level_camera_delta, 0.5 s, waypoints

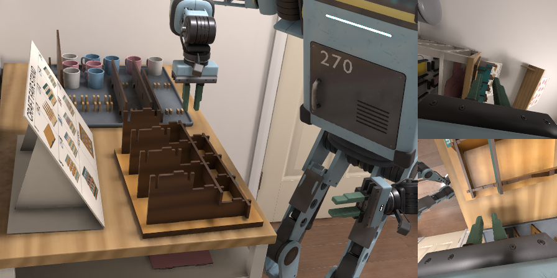R 24 607 1351, 0 100 0, -96 0 -29, 20. L 370 673 1033, -93 -1 -36, 1 -100 0, 24. Base. Camera 724, 5 46 89, 99 -12 0

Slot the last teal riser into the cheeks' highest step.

R418529675501502500500 L500500500
